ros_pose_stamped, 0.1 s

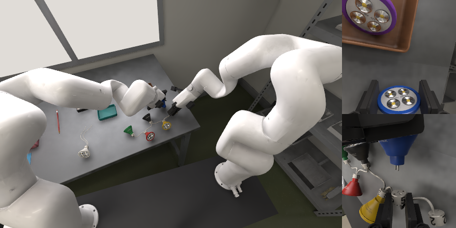R 433 -164 41, -10 71 -70, 31 -64 -70, 16. L 511 -110 47, 38 -36 -85, 31 -82 49, 48. Camera -32 -19 696, 56 -16 -81, -27 -96 0
right_pose: {position: {x: 0.4325, y: -0.1635, z: 0.0411}, orientation: {x: -0.907, y: -0.162, z: -0.016, w: 0.389}}
right_gripper: {position: 0.0155}
left_pose: {position: {x: 0.5109, y: -0.1096, z: 0.0475}, orientation: {x: 0.940, y: 0.204, z: 0.155, w: 0.225}}
left_gripper: {position: 0.0483}

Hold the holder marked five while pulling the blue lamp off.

right_pose: {position: {x: 0.4317, y: -0.1636, z: 0.0409}, orientation: {x: -0.907, y: -0.163, z: -0.015, w: 0.389}}
right_gripper: {position: 0.0000}
left_pose: {position: {x: 0.5082, y: -0.1126, z: 0.0466}, orientation: {x: 0.941, y: 0.201, z: 0.154, w: 0.225}}
left_gripper: {position: 0.0388}
